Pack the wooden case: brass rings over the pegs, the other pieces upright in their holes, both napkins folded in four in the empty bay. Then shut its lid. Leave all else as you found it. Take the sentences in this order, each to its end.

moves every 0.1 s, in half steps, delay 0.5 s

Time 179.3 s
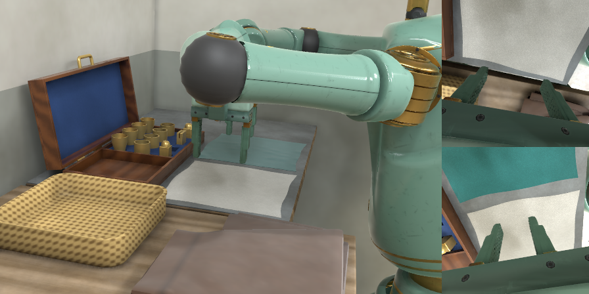C517 R515584541500600500597500476041e558536599 L504583488500600500597500476082e500528416

R505542495 L504544499
R503536497 L502536499
R502526499 L502528499
R502518499 L500518500501500502497
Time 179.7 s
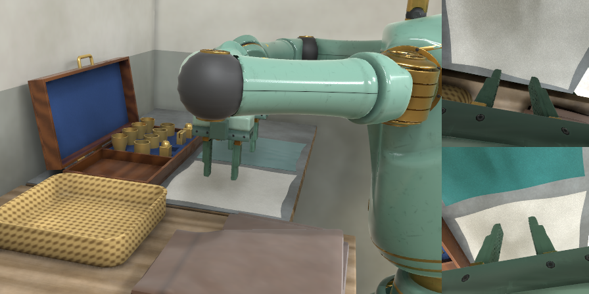C517 R516594539500600500597500476041e557542598 L505593488500600500597500475044e499533417

R500510500 L502510499501500502497
hold
hold
R502498499
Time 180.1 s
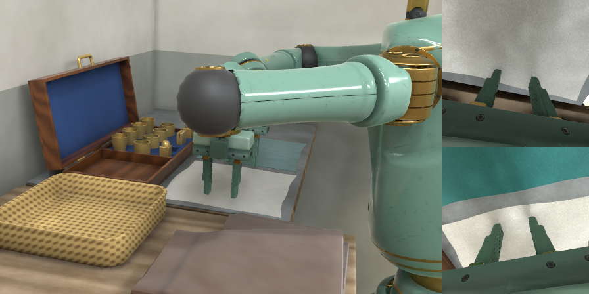C517 R517601538501600500597500476041e558546598 L505601488500600500597500476044e499538417

hold
hold
hold
R500502500 L500500500
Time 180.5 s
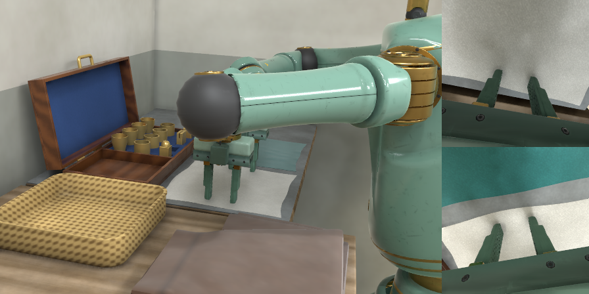C517 R517603538500600500597500476041e558547598 L505603488499600500597501475041e499539417

R500504500 L500502500
R502504499 L500504500
R502504499 L502506499
R502506499 L502506499
L502504499
L500504500
hold
R502504499
